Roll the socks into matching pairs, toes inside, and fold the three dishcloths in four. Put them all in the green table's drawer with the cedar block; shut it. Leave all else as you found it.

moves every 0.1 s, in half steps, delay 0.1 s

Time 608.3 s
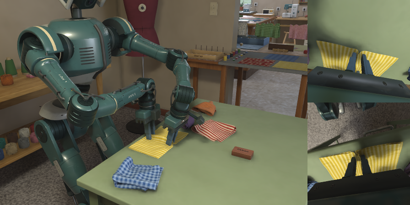C521 R495640518508600495555500584011e444586461 L515639506478597514445500417015e525573572

R498508501501500502494 L500506500500500500493
hold
L500506500500498500495
hold
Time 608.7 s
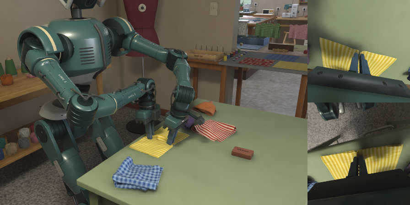C521 R495640518508600495555500584004e444586461 L515639506478597514445500416003e525573572

L500506500500500500500
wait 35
R498496501 L500494500
R498484501 L500482500
R500470500e506482494 L502468499
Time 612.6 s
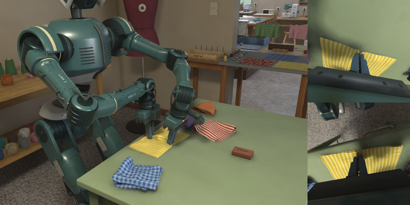C521 R494640518507600495555500584004e444585461 L515638506479597514445500416003e525572572

R502462499e507478493 L502460499
R502458499e508478494 L502458499
R502454499 L502454499
R503450498500496500500 L503448498500496500500
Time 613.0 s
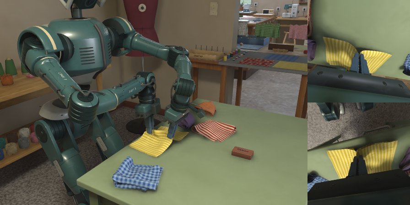C521 R495632518507600495555500584004e446581460 L515630506479597514445500416003e526568573

R504444495500492500500 L505442497500492500500
R507434493500490500500 L509436496500490500500
R509430492500490500500 L512432497501492502500
R509432489500490500500e511456491 L514432496501492502500
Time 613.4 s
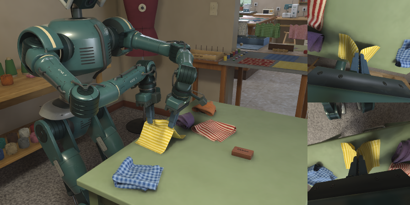C521 R496619516508600496550500586004e448574459 L516617505478597513450500414003e528561573

R511438488500490500500e509440485 L516438495500490500500
R512452485500490500500e507446488 L516454495500490500500
R515466486500490500500 L518466495500488500500
R515482483497482499500 L517480493497480499500
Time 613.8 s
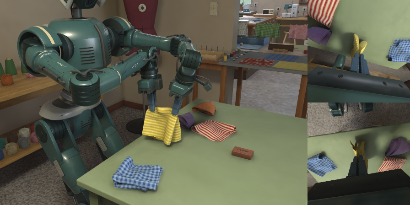C521 R498607514508600496544500590004e449564456 L520605504477597511456500410003e529556573

R518492481494472499500 L519492492496472498500
R522496476494468499500 L521498491496468498500
R527496472496468498500 L522498490494468499500
R531496467496468498500 L527498490494468499500
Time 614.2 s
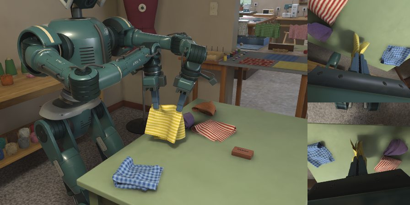C521 R503605509509599495525503597004e449562455 L524603503476597504474498403003e530556575

R533496464493468497500 L527498490494468499500
R535498462493468497500 L528498489496468498500
R537498461495468496500 L528498489496468498500
R540498459496468498500 L533498488494466499500
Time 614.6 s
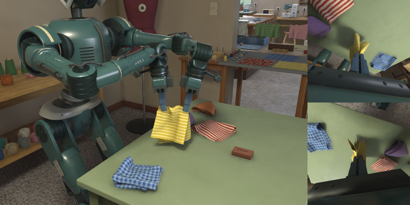C521 R510604502512599494502506600003e448560454 L529602500477597495497494400003e530555577

R542496458494468499500 L533498488494466499500
R542496458493468497500 L531498489494468499500
R542498458495466496500 L531498489494468499500
R541498456493468497500 L531498489496468498500
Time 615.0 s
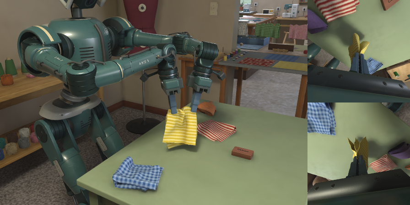C521 R518604493514599494479509597003e449558454 L536602498480597486521490403003e531555579

R542498458493468497500 L531500489496468498500
R541498461493468497500 L531500489496468498500
R538498460495466496500 L531500492494466499500
R535498462493466497500 L528498491494466499500
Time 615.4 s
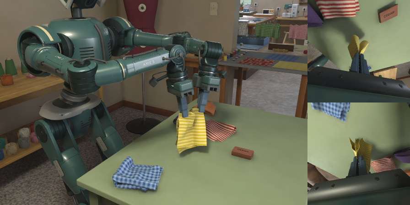C521 R527604484517598494457513589003e450557455 L543602496485597479543487411003e531555580

R533498466493468497500 L525498491494468499500
R531498470493468497500 L522498490494468499500
R527498472493468497500 L522500493496468498500
R523498477493468497500 L518500495496468498500
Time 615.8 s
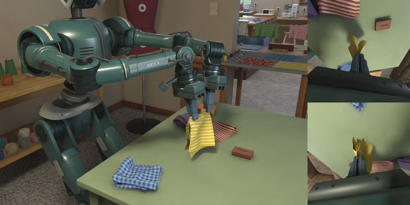C521 R534603477519598494437517576003e452556457 L548601494492596472563483424003e532555581

R518500483496468498500 L514498496493468497500
R514500488496468498500 L511500498494468499500
R507500493494470499500 L508500497496470498500
R503500498494480499500 L503500498497480499500
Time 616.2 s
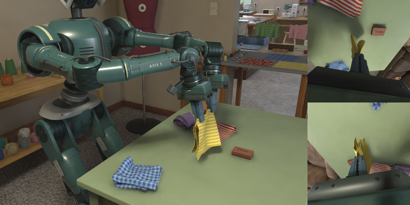C521 R537603474522598496421520558003e452556458 L551601493500595468579480442003e533555584

hold
R500500500
hold
hold
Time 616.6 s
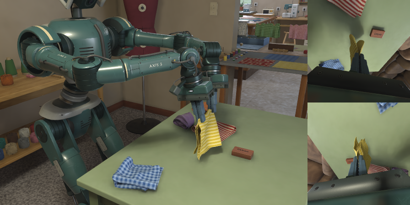C521 R538603474522597496418521553003e452556458 L551601493503594467582479447003e533555584

hold
hold
hold
hold
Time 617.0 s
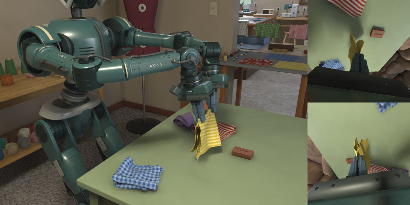C521 R537603474522597496418521553003e452556458 L551601493502594467582479446003e533555584

hold
hold
hold
hold
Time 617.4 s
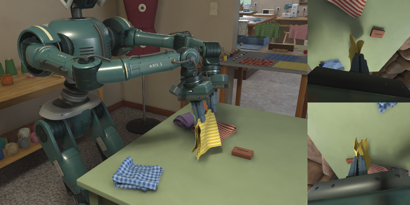C521 R537603474522597496418521553003e452556458 L551601493502594467582479446003e533555584

hold
hold
hold
hold
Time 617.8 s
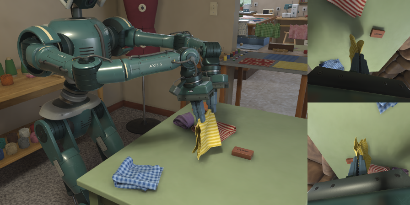C521 R537603474522597496418521553003e452556458 L551601493502594467582479446003e533555584

hold
hold
hold
hold
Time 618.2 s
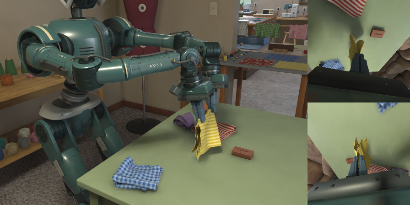C521 R537603474522597496418521553003e452556458 L551601493502594467582479446003e533555584

hold
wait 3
R497510502497500495500 L497510502497500495500
R493522504494500492500 L493522504493500490500
R488528508492500488500 L488528508492500488500
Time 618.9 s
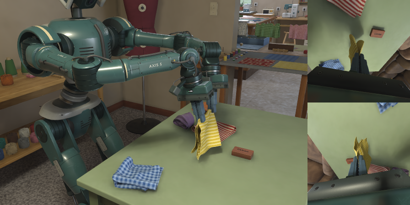C521 R537605474524597494419524553003e451557456 L551603493505594466581476446003e533557586

R485526510494500487500 L485526510492500488500
R477524513494500492500 L478524514494498492500
R472520516496500493500 L473520518496498493500e505502530
R467516522496500493500e478504481 L467514522496500493500
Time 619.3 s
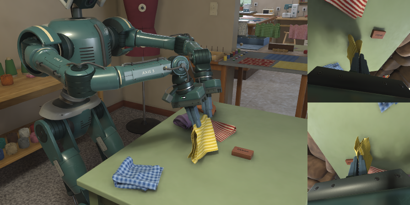C521 R533610476531594490421532552003e446561452 L547608496512591461579468448003e534559593

R462512525497500495500 L462510525497500495500
R457512529497500495500 L458512530497500495500
R453514531497500495500 L455512530497500495500
R453516531497500495500 L453514531497500495500
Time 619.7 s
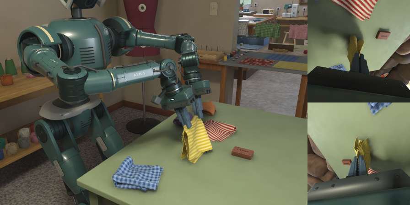C521 R525613482536592487422537551003e441562448 L539611501516590459578463449003e535560600

R453516531497500495500 L453516531497500495500
R454522528495500496500 L455522530497500495500
R455526530495500496500 L455526530497500495500
R455532530497500495500 L455530530497500495500
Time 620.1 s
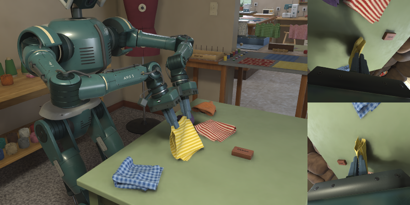C521 R515616488540590484424542549003e437565446 L529614508519588456576459450003e535563605

R455534530497500495500 L455532530497500495500e491542523
R457534529498500497500 L457534529497500495500e487554523
R462534525498500497500 L460532526497500495500e483558521
R460534524 L462532525e480558520
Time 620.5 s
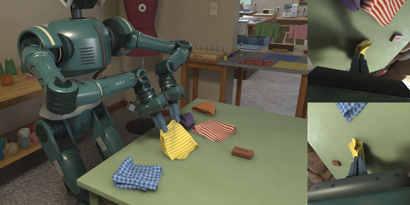C521 R506623495543589483426546549003e434570446 L520621514523586454575454451003e532573610

R462534523497500499500 L463532524499500498500e479554519
R465536523 L465534523e476552518
R466536525 L465534523e474552519
R467532522 L468532521e475546517
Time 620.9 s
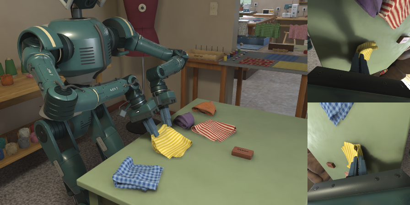C521 R498631499544588482426547548003e433575447 L512628519523585454574453452003e527584614

R472530519 L472528519e477538515
R480522513 L480522513e482528512
R487514509 L487516509e485522510
R492508503 L493508504
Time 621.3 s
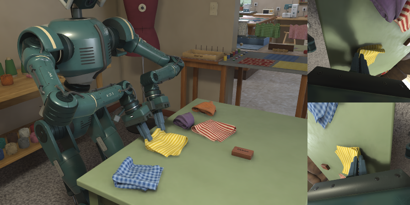C521 R493636503544588482426547548003e432579448 L507634522524585454574453452003e523591617

hold
hold
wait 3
R502500499
hold
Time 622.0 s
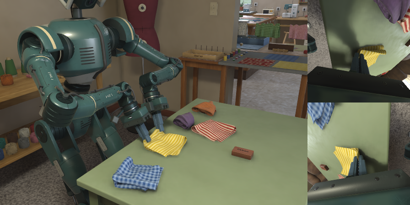C521 R492637503544588482426547548003e431579448 L506634523523585454574453451003e523591617

hold
hold
R500500500500500500527 L500500500500500500527
hold
hold
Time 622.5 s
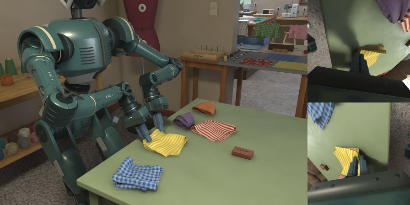C521 R492637503544588482426547548017e431579448 L506634523523586454574453451013e523591617

hold
hold
hold
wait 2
R492482506 L492482510e494506506
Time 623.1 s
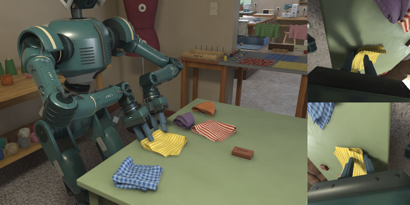C521 R492637503544588482426547548030e431579448 L506634523523585454574453451030e523591617

R482466509 L488466518e489512512
R478456510 L485458522e487514513
R478456507 L492458520501502497504e489512509
R486462500499500503500 L502464513505510489500
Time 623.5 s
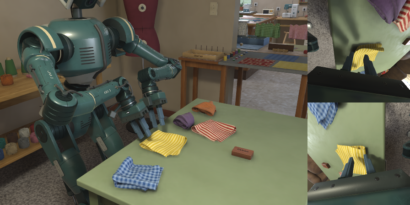C521 R489630505544588482426547548030e432576447 L504628526523585454574453451030e521594620

R490468492499502503500 L513474506510518482504
R491472482498502504500e497472488 L525478498513522480500
R487472477498502504500e489472483 L534478494513522480504
R484476472498502504500 L539480491512522478500
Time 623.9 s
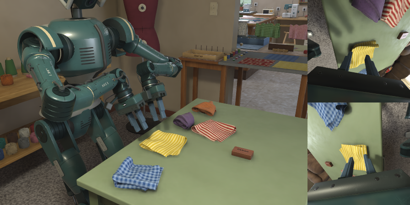C521 R487622502542589480426546548030e431571444 L507622527528585456561449439042e524589617

R486478471498502504500 L544482487512524478505
R485478469499502506500 L549484484512524478500
R486480471 L554484481512522478504
R485484474498502504500 L555486478512522478500
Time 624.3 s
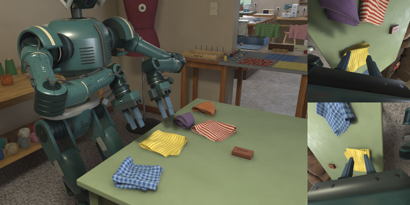C521 R483618496539590479425544549030e425567441 L517618524535584459540447426051e528584615

R487486477498502504500 L553488475512524478504
R493490483498502504500 L552494473512524478500e513474484
R495494489498502504500 L546496475511520481500
R496498493 L529498486508512487500
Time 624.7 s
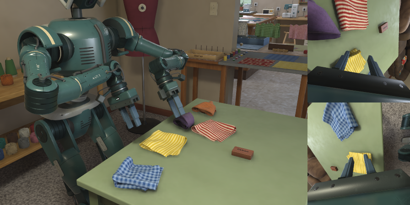C521 R481615492536590477424543549030e423565439 L528616519541582460519449416055e530579611

L511498495
hold
hold
L513504491504510492500
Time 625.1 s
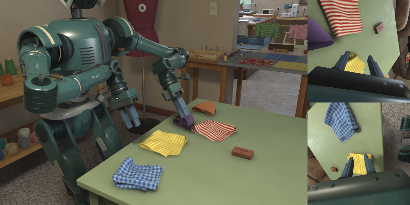C521 R481615491535591477424543549030e423565439 L531615518543581460514451414055e530578611

L527508480510518486504
L539510472512522482500
L547512466512522482503
L554514462512522482500
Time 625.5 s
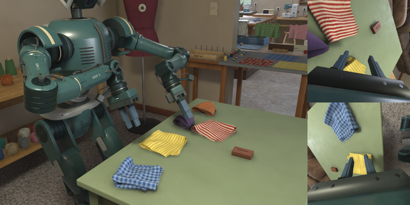C521 R481615491535591477424542550030e423565439 L537617513546580460498456410060e531576607

L557514460512522482500
L559514459512522482500e504484466
L561514458512522482504
L561514455512522482500
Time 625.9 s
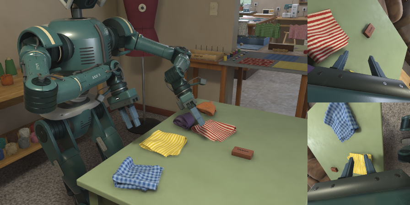C521 R481615491535591477424543549030e423565439 L549620505550577460479467408064e532574600

L561516458512522482500
L556514461512522482500
L551512464512522482504
L541510468512522482500
